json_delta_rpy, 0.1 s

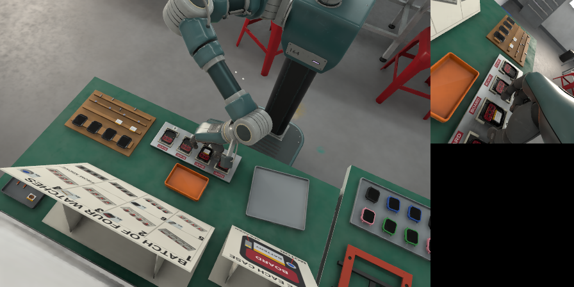R 524 -87 42, -1 0 -100, 10 -99 0, 33, tips 15 14 124, 15 81 125, 6 43 74, -10 40 65, -21 39 59. Base. Camera 892 92 827, -45 -19 -87, -53 85 9

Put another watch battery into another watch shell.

{"arm": {"position": {"x": -0.7, "y": 0.4, "z": -2.5}, "grip": 0.30, "thumb": {"thumb_x": 0.5, "thumb_y": -5.3, "thumb_z": 0.0}, "index": {"index_x": 0.0, "index_y": 4.2, "index_z": 0.0}, "middle": {"middle_x": -1.0, "middle_y": -0.1, "middle_z": 1.8}, "ring": {"ring_x": 0.0, "ring_y": 0.0, "ring_z": 1.9}, "little": {"little_x": 0.5, "little_y": 0.0, "little_z": 2.2}}}
